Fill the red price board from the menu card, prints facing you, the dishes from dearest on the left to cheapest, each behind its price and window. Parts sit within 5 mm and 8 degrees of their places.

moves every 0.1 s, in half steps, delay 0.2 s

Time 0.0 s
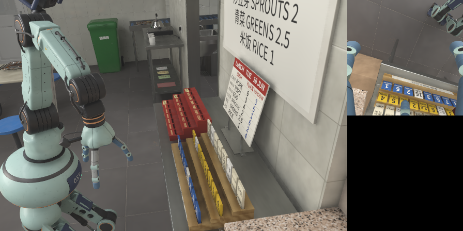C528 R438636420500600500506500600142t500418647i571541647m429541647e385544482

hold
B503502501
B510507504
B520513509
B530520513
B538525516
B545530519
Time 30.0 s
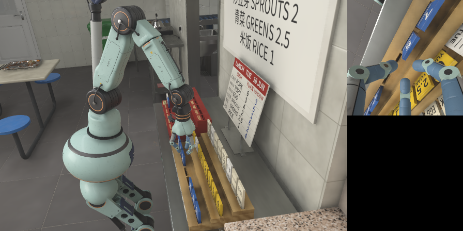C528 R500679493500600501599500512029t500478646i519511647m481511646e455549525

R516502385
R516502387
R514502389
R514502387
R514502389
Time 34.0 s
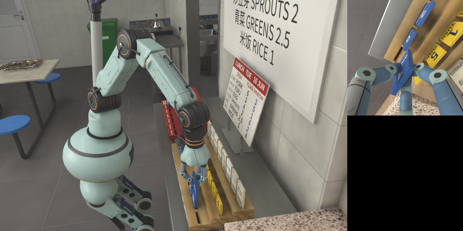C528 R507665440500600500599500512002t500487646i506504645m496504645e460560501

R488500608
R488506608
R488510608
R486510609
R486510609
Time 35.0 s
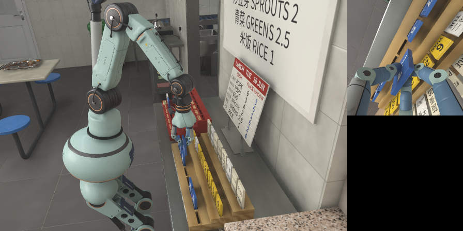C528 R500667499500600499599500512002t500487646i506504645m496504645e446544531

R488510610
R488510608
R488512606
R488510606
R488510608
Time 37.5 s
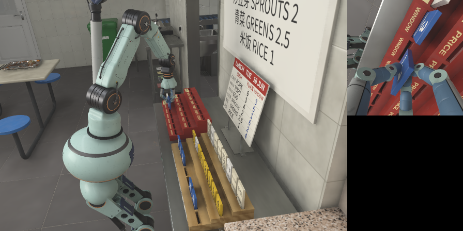C528 R483686637500600499599500512002t500487646i506504645m496504645e454560584

hold
hold
hold
R502502498
R502506498
R500510500
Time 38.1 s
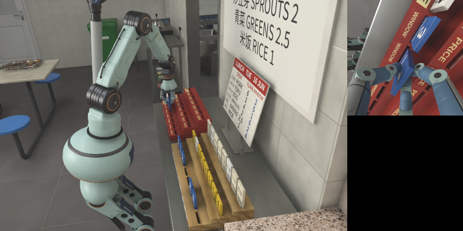C528 R483687637500600500599500512002t500487646i506504645m496504645e455561585

R500512500
R500512500
R500512500
R500510500
R500510500
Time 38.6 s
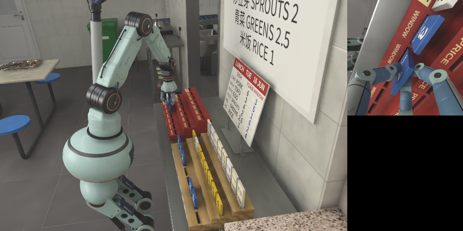C528 R483690637500600500599500512002t500487646i506504645m496504645e456562586

R500512500
R502512500
R502512500
R500510500
R500508500
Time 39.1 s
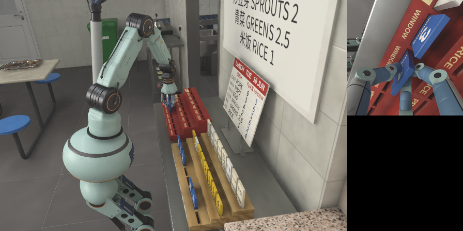C528 R483694637500600500599500512002t500487646i506504645m496504645e457564588

hold
hold
Rt500522487i475485479m524484478
R502498500t500509496i490494494m510493493
R502496500t500499500i501500500m499500500
R500494500t500497500i502501500m498501500
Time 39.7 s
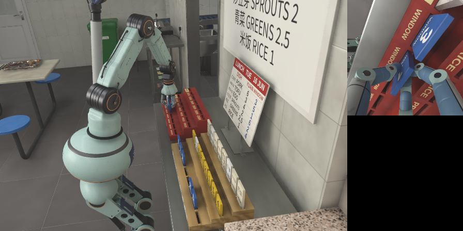C528 R483694637500600500599500512003t500486646i506505645m496505646e457564588

R500482500t500496500i504502500m497502500
R500468498t500491499i510505500m488506500
R500448494t500491500i510505501m488505500
R501436484t500497500
R504444452i504502501
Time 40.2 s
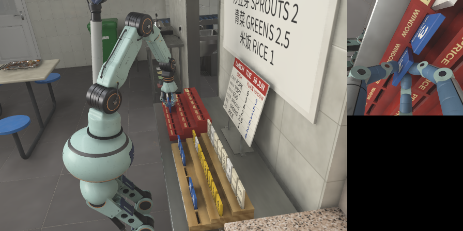C528 R484686636500600500599500512026t500475646i517510646m484510646e455560584

R509460420
R513476400m498500500
R514488389
R514498387
R514502389
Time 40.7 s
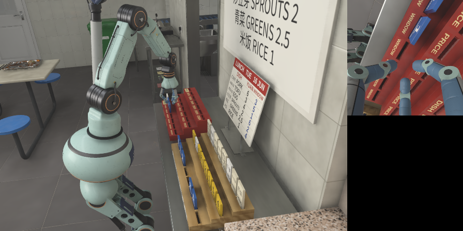C528 R486678615500600501599500512029t500477646i519511647m481511646e451550568

R514502387
R514502387
R514502387
R514504387
R514504385
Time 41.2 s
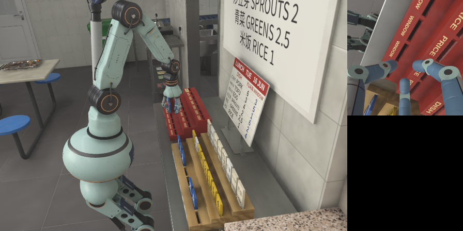C528 R490678585500600501599500512029t500477646i519511647m480511646e448545554

R514502387
R514502389
R516502387
R516504385
R516504387
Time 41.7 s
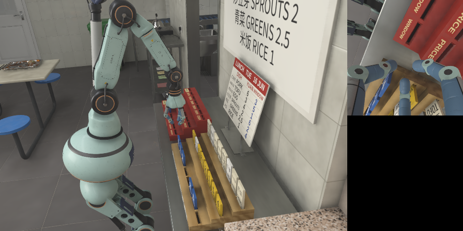C528 R493679555500600501599500512029t500477646i519511647m480511646e446543544

R516504387
R516504385
R514504387
R514506389496500500500
R513508404
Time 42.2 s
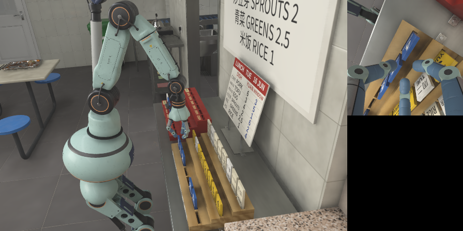C528 R497679525500600502599500512029t500477646i519511647m480511646e449545536

R513510419
R508514448
R505516472
R504510490
hold
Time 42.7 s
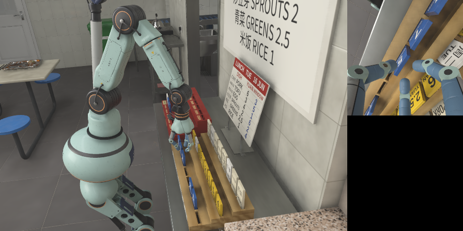C528 R499682507500600501599500512029t500477646i519511647m480511646e455548529

R500500500
hold
R500502500t500504500i496497500m504498500
R500512500
R498524500t500504500i496497500
R498534500t500504500i495497500m504498500
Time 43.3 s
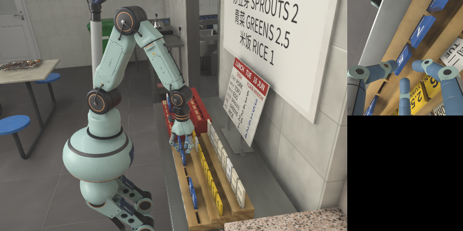C528 R499685506500600500599500512022t500480646i516509647m483509646e456549529

R500538502t500504500
R500534502t500504500i495497500m504498500
R500526500t500504500i495497500m504498500
R500516500t500499500i500500499m504498500
R500508500t500499500i501500499m504498500
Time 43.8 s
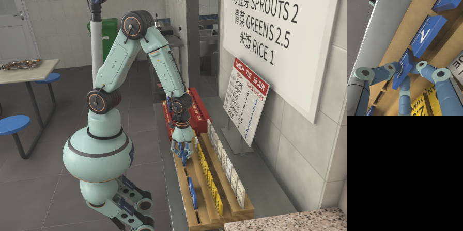C528 R499693507500600500599500512011t500485647i510506647m488507646e463553526

R500504500m504497500
Rm504497500
R500502500m504497500
Rm505497500
Rt500511495i488493493m512492491
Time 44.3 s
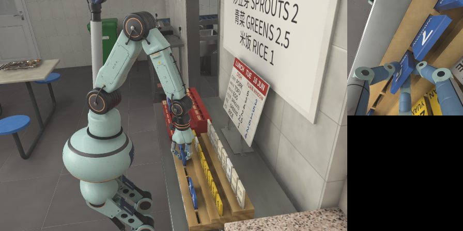C528 R499694507500600500599500512010t500483647i511506646m492505647e464553526

Rt500521489i476486483m524485480
R500498500t500528482i470483474m530481469
R500486500m529482471
R500470500m529481471
R500444502t500526484
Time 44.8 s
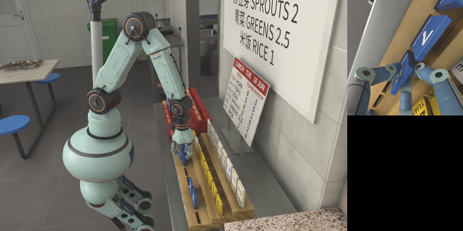C528 R499693506500600500599500512002t500487645i506505644m496504645e463553526

R498420506
R497406518
R495406536
R492424562
R489448584
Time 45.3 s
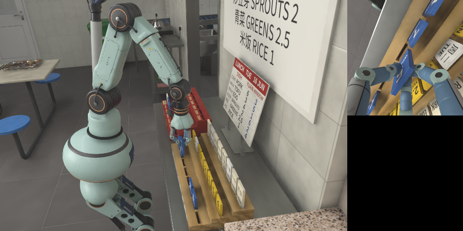C528 R498672511500600500599500512002t500487645i506505644m496505645e446543534

R489478600
R488502604
R488516608
R488524606
R488528606
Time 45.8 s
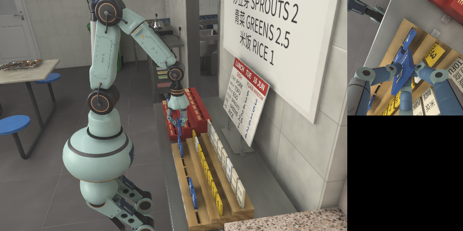C528 R495667536500600499599500512002t500487645i506505644m496505645e436540541

R486528607
R488528606504500500500
R488528606
R488530606
R488528604
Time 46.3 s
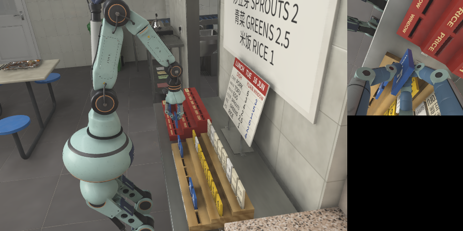C528 R492674565500600499599500512002t500487645i506505644m496505645e442542546

R486528607
R486528607
R488528606
R488526608
R486524609
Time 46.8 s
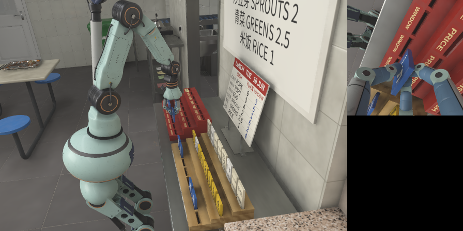C528 R489681593500600499599500512002t500487645i506505644m496505645e450547559

R486522605
R489518592
R493516572
R494514548
R497510526
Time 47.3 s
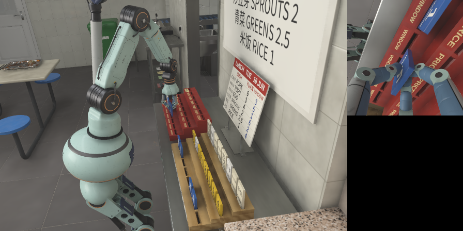C528 R486686618500600499599500512002t500487645i506505644m496505645e454554574

R498506510
hold
hold
hold
R500502500
R500506500
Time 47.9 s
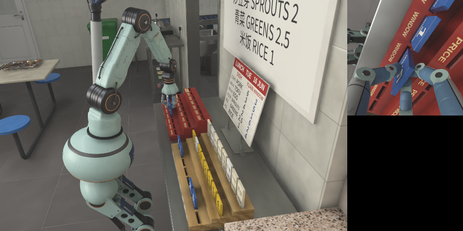C528 R485687621500600500599500512002t500487645i506505644m496505645e455556576

R500510498
R500512498
R500512500
R500512502
R500512500
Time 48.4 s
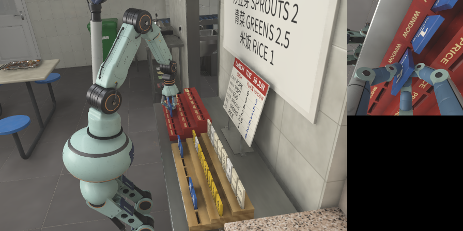C528 R485690621500600500599500512002t500487645i506505644m496505645e456557577

R502512500
R502510500i473483476
R500510500
R500512500
R502512500
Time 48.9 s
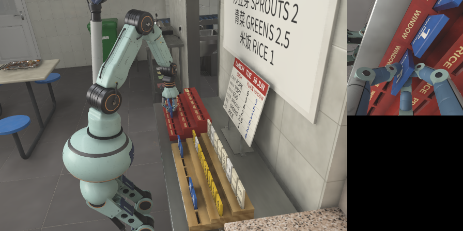C528 R485693621500600500599500512002t500487645i506505644m496505645e458559579

R502508500
hold
hold
Rt500514493i485491490m516489488
R500498500t500501500i499500500m501500500
Rt500498500i502501500m498501500
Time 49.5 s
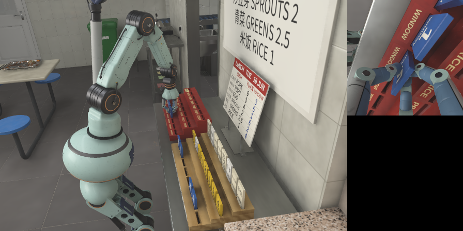C528 R485694621500600500599500512002t500487645i506505644m496505646e458560580

R500494500t500496499i503502499m497502499
R500484500t500491499i508504500m488506499
R500470498t500490500i509504501m488505500
R500450494t500496501i508503502m490504501
R502436486t500501501i505502502
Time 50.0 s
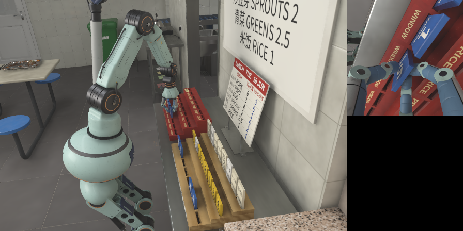C528 R485691621500600500599500512022t500477646i514509644m486510645e457558578

R505444458
R509458426i502501501
R513476402m499500500
R512488394
R512496392
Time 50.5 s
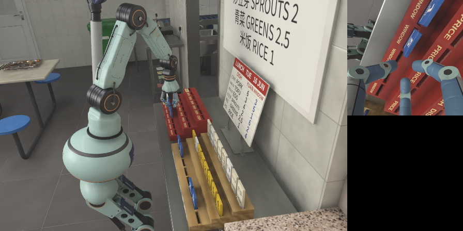C528 R487678606500600501599500512028t500478646i519511646m481511646e450549564

R514500389
R514502391
R514502389
R514502391
R514502389
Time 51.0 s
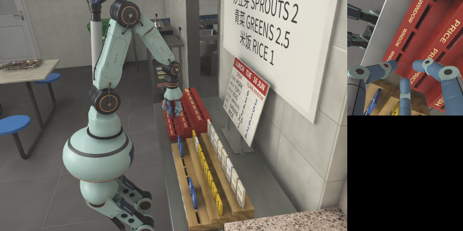C528 R490678577500600501599500512028t500478646i519511647m481511646e446544551

R514502389
R514502391
R514504389
R514504389
R516502387
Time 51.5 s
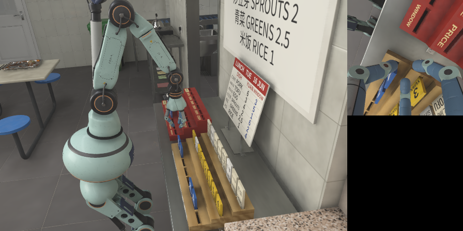C528 R494678548500600501599500512029t500478646i519511647m481511646e445543543

R516502389
R514502389
R514502387496500500500
R514504387
R516504389
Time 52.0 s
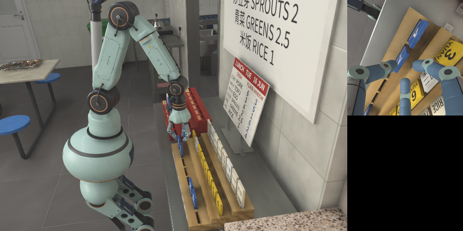C528 R497679518500600501599500512029t500478646i519511647m481511646e450545534

R516502387
R516502389
R514504389
R514504389
R514504389
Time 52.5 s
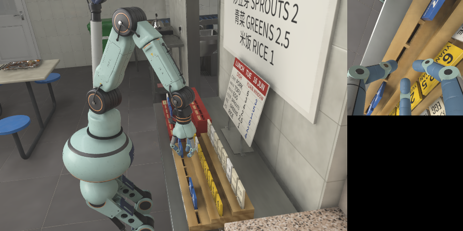C528 R501679488500600501599500512029t500478646i519511647m481511646e456550522

R514506393
R513508406
R509512424
R506514452
R503514476
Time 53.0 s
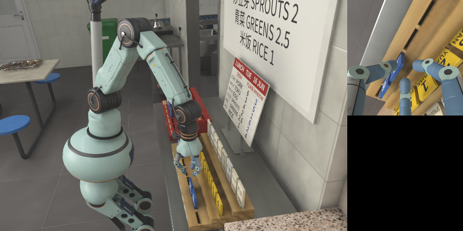C528 R504681462500600501599500512029t500478646i519511647m481511646e462558508

R502508492
hold
hold
R502512502t500505500i496497500m503498500
R502526502
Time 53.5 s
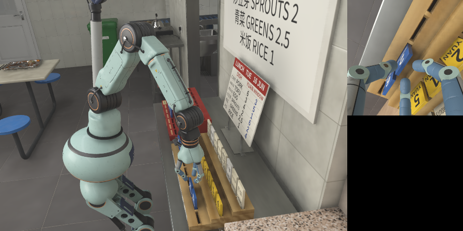C528 R505683459500600500599500512029t500478646i519511647m481511646e463559505

R502536502t500505500i496497500m503498500
R502538500t500505500i495498500m504498500
R500534500t500505500i495498500m504498500
R500526500t500505500i495497500m504498500
R500518500t500499500i500499500m504497500
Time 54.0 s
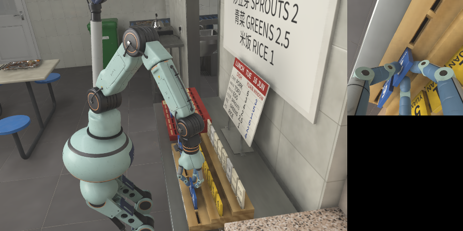C528 R505692459500600500599500512015t500486647i513508647m486509646e467564502

R500510500m504497500
Rt500499499m504497500
Rm504497500
Rm504497500
Rt500506498i493496496m506496496
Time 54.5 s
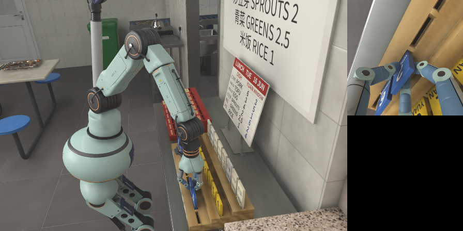C528 R505694459500600500599500512012t500484647i512507647m491506647e468565501

Rt500516492i480489487m518489486
Rt500525485i471483477m528483475
R500498500t500527483i473483477m527481474
R500486500t500526483i473483476
R500468500
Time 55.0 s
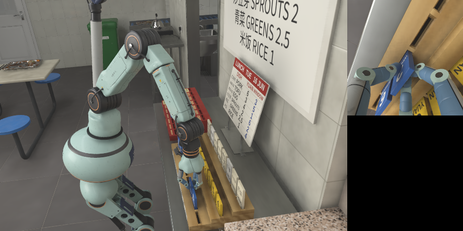C528 R505694459500600500599500512002t500487646i506505644m495505645e468565501

R500442504m528482473
R498420514
R495416540
R490430568t500525484
R489452590
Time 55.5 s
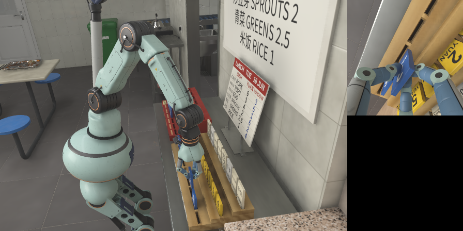C528 R504678463500600500599500512002t500487645i506505644m496505644e461556510

R488472604
R486488609
R486498609
R486502613
R488504610
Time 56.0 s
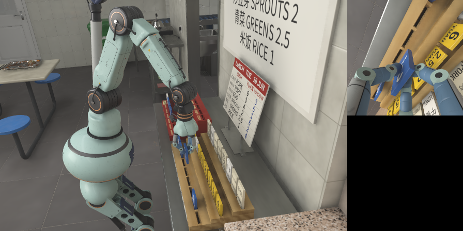C528 R501671490500600499599500512002t500487645i506505644m496505644e451546526

R486506611
R486504611
R486504613
R488504610
R488506610
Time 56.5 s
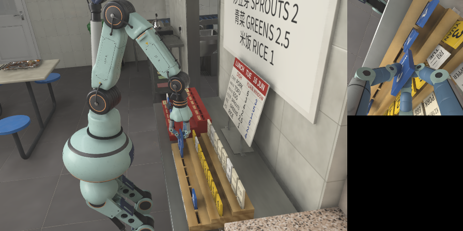C528 R497672520500600499599500512002t500487645i506505644m496505644e443542537

R488506612
R486504613
R486504615
R486504613
R488506612
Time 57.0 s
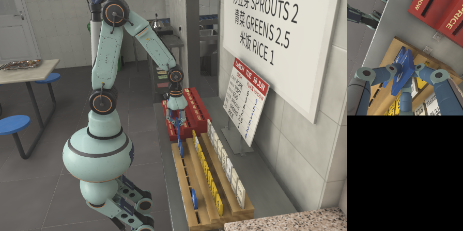C528 R494673550500600499599500512002t500487645i506505644m496505644e440542543

R488506612
R488506614
R486506615
R486510613
R488520608
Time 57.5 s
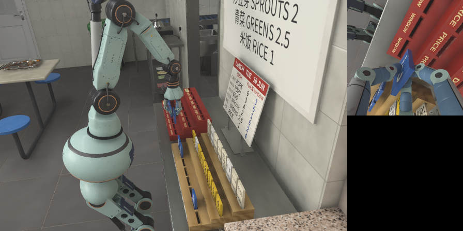C528 R490674580500600498599500512002t500487645i506505644m496505644e444543551

R490530604
R491542586504500500500
R494550560
R497544530
R498532512
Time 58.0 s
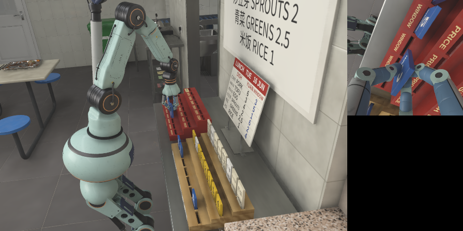C528 R487683604500600499599500512002t500487645i506505644m496505644e452550565

hold
R500504500
hold
hold
hold
R502504500
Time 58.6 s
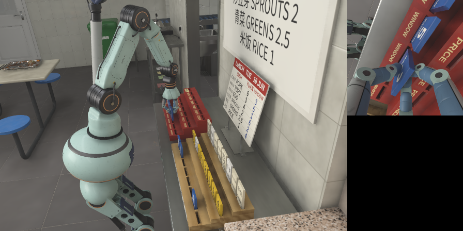C528 R487687605500600500599500512002t500487645i506505644m496505644e455552568

R502510500
R502512500
R500512500
R500512500
R500512500
R500510500
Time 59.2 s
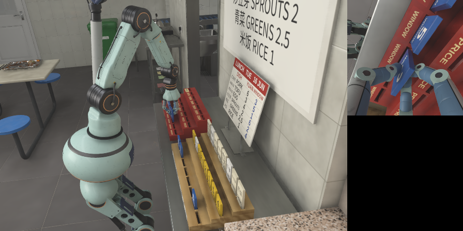C528 R487690605500600500599500512002t500487645i506505644m496505644e457554570

R500510500
R500510500
R500512500
R500512500
R500510500
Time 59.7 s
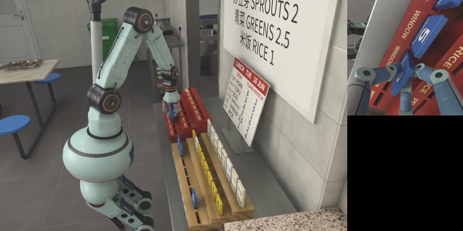C528 R487693605500600500599500512002t500487645i506505644m496505644e458555571

R502506500
hold
R500502498
hold
Rt500523486i476484479m525483477
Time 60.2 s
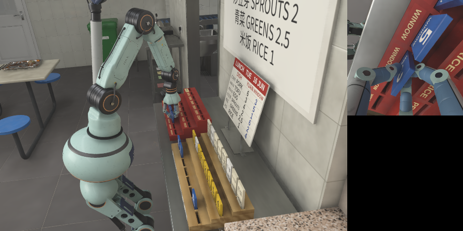C528 R487695605500600500599500512002t500487645i506505644m496505644e459556572

R500502500t500511494i488492492m513492491
R500500500t500499500i501500500m499500500
R500498500t500497500i502501500m498501500
R500496500t500496500i503502500m497502500
R500488500t500492500i508504501m490505501
R500476500t500492500i509504502m489505501
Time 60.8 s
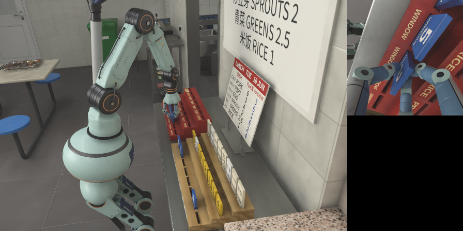C528 R487694605500600500599500512009t500483646i508506644m493506645e459556571

R500456496t500497501i508504502m491504501
R500438490i505502502m495502501
R503440466i503501501m497501501
R508454434
R513472408i501500500m499500500
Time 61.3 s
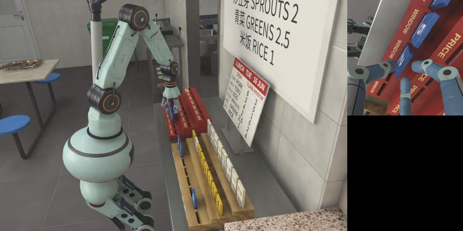C528 R487682602501600500599499512027t500478647i518511647m482511646e452549563

R514484395i501500500
R514494391
R514500389
R514502391
R514502389
